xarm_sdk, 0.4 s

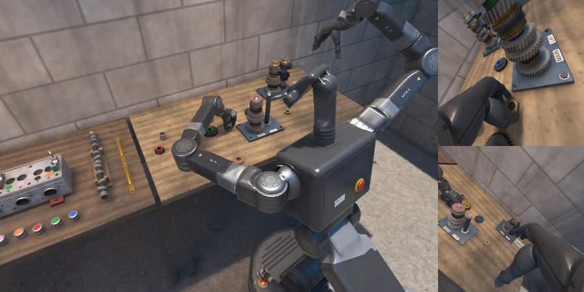R 369 -345 381, 0 0 -100, 100 0 0, 96, tips 15 -12 123, 21 106 124, 4 106 125, -13 107 122, -28 104 102. L 590 -10 15, 0 0 -100, -28 96 0, 13, tips 15 -26 124, 15 -66 125, 6 -43 71, -10 -40 63, -21 -39 57. Base. Camera -253 606 842, 62 -40 -67, -58 -81 -5
right.set_servo_cartesian([369.4, -344.9, 380.9, -179.9, -0.1, 89.9])
right.set_gripper_position(850)
right.move_thumb(15.0, -12.0, 123.1)
right.move_index(21.1, 105.6, 124.2)
right.move_middle(4.0, 106.3, 125.3)
right.move_ring(-12.5, 106.7, 121.6)
right.move_little(-28.1, 104.3, 102.2)
left.set_servo_cartesian([589.8, -10.0, 14.5, 179.9, 0.0, -163.6])
left.set_gripper_position(117)
left.move_thumb(15.0, -26.5, 123.7)
left.move_index(15.2, -66.0, 124.6)
left.move_middle(6.3, -43.3, 71.2)
left.move_ring(-9.7, -40.0, 63.4)
left.move_little(-21.3, -39.3, 57.3)
base.move(0.0, 0.0, 0.0)

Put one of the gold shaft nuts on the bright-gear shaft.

right.set_servo_cartesian([369.2, -344.9, 381.0, -179.9, -0.1, 89.9])
right.move_thumb(14.9, -12.0, 123.1)
left.set_servo_cartesian([589.4, -10.1, 23.4, 179.8, 0.0, -163.1])
left.set_gripper_position(0)
left.move_thumb(17.0, -46.5, 117.7)
left.move_index(18.6, -47.4, 118.7)
left.move_middle(6.4, -43.4, 66.3)
left.move_ring(-9.6, -40.0, 58.5)
left.move_little(-20.9, -40.1, 53.4)
